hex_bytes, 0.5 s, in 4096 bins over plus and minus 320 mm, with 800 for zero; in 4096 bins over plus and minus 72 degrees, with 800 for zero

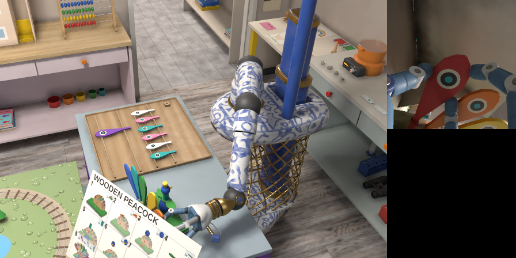R -57 1027 797, -84 0 -54, -20 -93 30, 49, tips 0 -34 147, 28 17 146, -27 15 146. Base. Camera 1140, 1 62 78, 100 -2 0

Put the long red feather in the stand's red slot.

7EA801800800800800A328007C280F81F82E80C7EB820807800800800
